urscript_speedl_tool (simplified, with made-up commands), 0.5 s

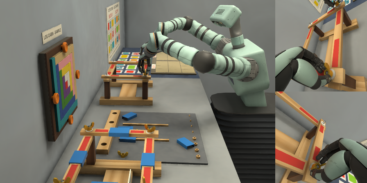R 50 444 1857, 1 100 -1, -94 1 35, 22, tips 12 22 104, 18 56 105, 3 57 106. L 37 443 1560, 0 100 0, 63 0 -77, 14, tips 14 -27 103, 17 -53 104, 4 -54 104. Base. Camera 625, 0 33 94, 100 0 0

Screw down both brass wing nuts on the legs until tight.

right: speedl(in_tool([-0.003, 0.006, 0.000, -0.06, 0.06, 1.89]), a=5)
right: rq_move(193)
right: set_thumb([0.002, 0.002, -0.001])
right: set_index([0.000, 0.000, 0.000])
right: set_middle([0.002, -0.001, 0.000])
left: speedl(in_tool([0.002, -0.003, -0.001, 0.04, -0.19, 1.88]), a=5)
left: rq_move(206)
left: set_thumb([-0.002, 0.006, 0.003])
left: set_index([0.000, -0.005, 0.003])
left: set_middle([0.000, 0.000, 0.000])
set_base([0.000, 0.000, 0.000])
